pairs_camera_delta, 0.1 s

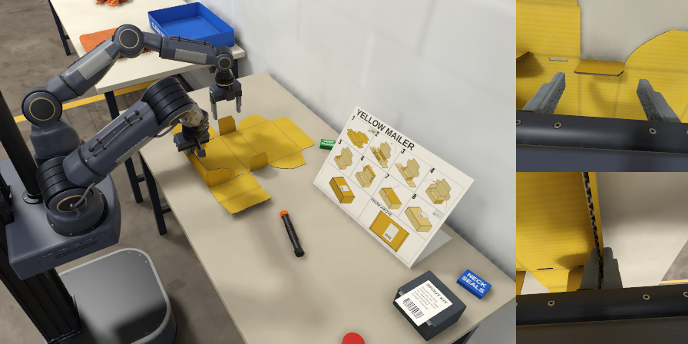R -242 -72 1449, -21 43 88, -87 33 -37, 3. L -119 -227 1557, 0 75 67, 87 -33 36, 88. Base. Camera 972, 0 -74 -67

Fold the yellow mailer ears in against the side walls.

R: position x=+0 y=+6 z=+5 rotation rx=-0.1 ry=+0.1 rz=+0.1 grip=-3 | L: position x=-1 y=+24 z=+22 rotation rx=+0.3 ry=+0.2 rz=-0.3 | base forward=+0 left=+0 turn_left=+0.0
